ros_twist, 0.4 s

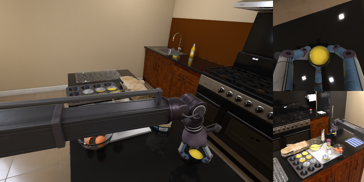R 868 658 983, 29 15 -95, -1 -99 -16, 52, tips 0 -32 146, 31 17 146, -31 17 146. Camera 756 184 1463, -30 84 -46, 93 37 7

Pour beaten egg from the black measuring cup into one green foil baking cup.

twist: {linear: {x: 0.000, y: 0.001, z: 0.104}, angular: {x: 0.02, y: -0.03, z: 0.00}}
gripper: {position: 0.037}
thumb: {thumb_x: 0.000, thumb_y: 0.000, thumb_z: 0.000}
index: {index_x: 0.000, index_y: 0.000, index_z: 0.000}
middle: {middle_x: 0.000, middle_y: 0.000, middle_z: 0.000}
